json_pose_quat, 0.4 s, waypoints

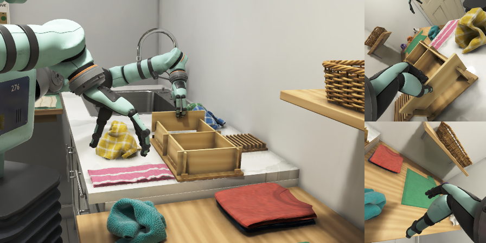R 462 -167 203, 0 0 -100, 100 0 0, 81, tips 13 -10 103, 18 89 104, 3 90 105. L 419 483 99, 2 -3 -100, -49 87 -3, 0, tips 12 -33 104, 17 -45 105, 2 -46 105. Base. Camera 721 -806 443, -21 94 -27, 97 23 3
{"right": {"position": [0.462, -0.167, 0.203], "rotation": [0.001, -0.707, -0.707, 0.001], "gripper": 0.081, "thumb": [0.013, -0.010, 0.103], "index": [0.018, 0.089, 0.104], "middle": [0.003, 0.090, 0.105]}, "left": {"position": [0.419, 0.483, 0.099], "rotation": [0.006, -0.252, 0.968, -0.015], "gripper": 0.000, "thumb": [0.012, -0.033, 0.104], "index": [0.017, -0.045, 0.105], "middle": [0.002, -0.046, 0.105]}, "base": [0.000, 0.000, 0.000]}

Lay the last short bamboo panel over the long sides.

{"right": {"position": [0.463, -0.167, 0.203]}, "left": {"position": [0.419, 0.483, 0.087], "rotation": [0.002, -0.252, 0.968, -0.016], "thumb": [0.017, -0.065, 0.086], "index": [0.016, -0.025, 0.093], "middle": [0.004, -0.034, 0.099]}}
